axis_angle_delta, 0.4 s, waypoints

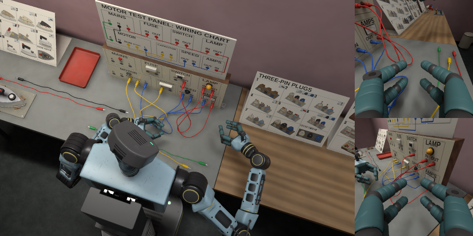R 400 -286 211, 55 78 -29, 82 -57 0, 22, tips 19 -19 131, 19 19 131, -19 20 131, -19 -19 131. L 335 -3 93, 25 -90 -36, -96 -27 0, 23, tips 19 19 131, 19 -20 131, -19 -20 131, -19 19 131. Base. Camera -224 -241 1682, 37 10 -92, 32 -95 2

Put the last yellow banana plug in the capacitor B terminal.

right position: 0.0 0.0 0.0; gripper: 2.2; thumb: 0.0 0.0 0.0; index: 0.0 0.0 0.0; middle: 0.0 0.0 0.0; ring: 0.0 0.0 0.0
left position: -9.5 -14.8 -2.5; rotation: 0.17 0.02 -0.98 21.0; gripper: 2.2; thumb: 0.0 0.0 0.0; index: 0.0 0.0 0.0; middle: 0.0 0.0 0.0; ring: 0.0 0.0 0.0
base: 0.0 0.0 0.0
